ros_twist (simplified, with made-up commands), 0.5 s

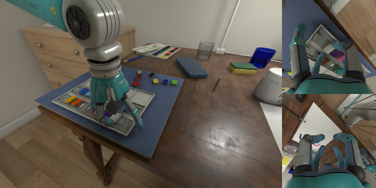R 336 -271 209, 0 1 -100, 0 100 1, 34, tips 0 -24 123, 24 0 123, 0 24 123, -24 0 123. L 313 208 30, 1 -1 -100, -100 -3 -1, 24, tips 0 18 123, 76 0 122, 0 -19 122, -76 0 122. Base. Head 29 37. Camera 153 42 265, 70 39 -60, 48 -88 0

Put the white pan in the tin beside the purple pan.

right_twist: {linear: {x: 0.000, y: 0.000, z: 0.000}, angular: {x: 0.00, y: 0.00, z: 0.00}}
right_gripper: {position: 0.034}
right_thumb: {thumb_x: 0.000, thumb_y: 0.000, thumb_z: 0.000}
right_index: {index_x: 0.000, index_y: 0.000, index_z: 0.000}
right_middle: {middle_x: 0.000, middle_y: 0.000, middle_z: 0.000}
right_ring: {ring_x: 0.000, ring_y: 0.000, ring_z: 0.000}
left_twist: {linear: {x: 0.000, y: -0.001, z: -0.003}, angular: {x: 0.00, y: 0.00, z: 0.00}}
left_gripper: {position: 0.030}
left_thumb: {thumb_x: 0.000, thumb_y: 0.020, thumb_z: 0.007}
left_index: {index_x: 0.000, index_y: 0.000, index_z: 0.000}
left_middle: {middle_x: 0.000, middle_y: -0.028, middle_z: 0.010}
left_ring: {ring_x: -0.001, ring_y: 0.000, ring_z: 0.000}
cmd_vel: {linear: {x: 0.000, y: 0.000}, angular: {z: 0.000}}
head: {pan: 0.00, tilt: 0.00}
